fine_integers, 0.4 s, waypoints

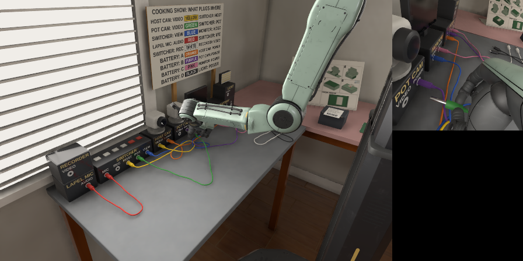R 552 -128 45, 35 -10 -93, -26 -97 0, 0, tips 22 43 128, 25 68 130, 8 54 75, -14 52 67. Base. Camera 24 727 635, 46 -75 -48, -85 -53 1
55188,-12752,4514,30120,-3970,5648,0,2163,4262,12817,2504,6752,13041,822,5438,7517,-1377,5164,6729,0,0,0

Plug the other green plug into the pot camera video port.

57829,-12747,2143,30639,-2020,5713,0,2500,6291,11575,2895,4793,11679,824,5379,7593,-1373,5084,6783,19,0,-6
